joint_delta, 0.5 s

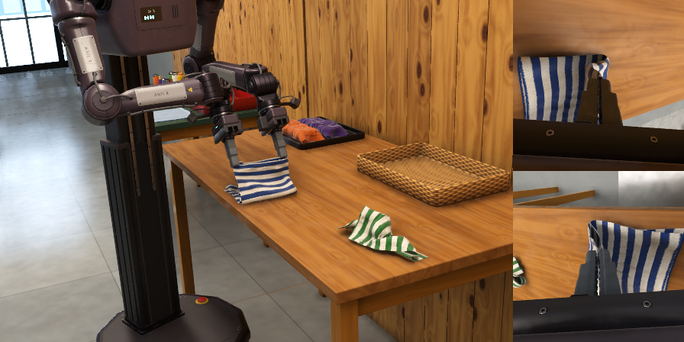R joints 22 7 -73 95 -56 -98 55, 335 54 102, 47 -16 -87, -83 27 -49, 3. L joints -30 7 2 120 -27 -58 -78, 386 188 103, 47 -16 -87, 82 -28 49, 2. Torso joints 878. Base. Camera 1588 -969 588, -72 63 -30, 67 74 -6

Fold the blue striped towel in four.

R560466325434551502617501 L400521505475570680442501 B500500500
